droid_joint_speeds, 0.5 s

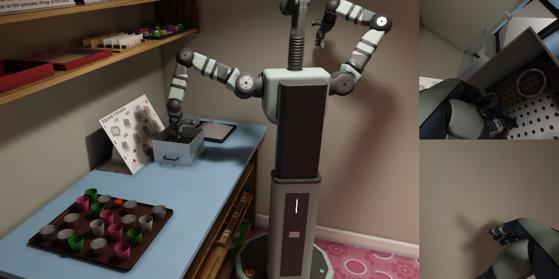R joints 170 39 64 107 83 -32 -27, 401 -202 518, -1 0 -100, 100 0 -1, 81, tips 13 -10 103, 18 89 104, 3 90 105, -11 90 102. L joints 149 57 -87 116 -69 4 -78, 198 538 110, 7 2 -100, -99 -11 -7, 6, tips 13 -28 104, 21 -46 105, 6 -48 105, -9 -36 47. Torso joints 777. Base. Camera -1492 369 863, 91 1 -42, 0 -100 -3

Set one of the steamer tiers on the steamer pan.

[0.00, 0.00, 0.00, 0.00, 0.00, 0.00, 0.00, 0.00, 0.000, 0.000, 0.000, 0.000, 0.000, 0.000, 0.000, 0.000, 0.000, 0.000, 0.000, 0.000, 0.00, 0.01, 0.02, -0.01, 0.01, 0.01, 0.00, 0.84, -0.001, 0.031, 0.008, 0.004, -0.019, 0.005, 0.001, -0.019, 0.005, 0.000, 0.000, 0.000, 0.000, 0.000, 0.000, 0.000]
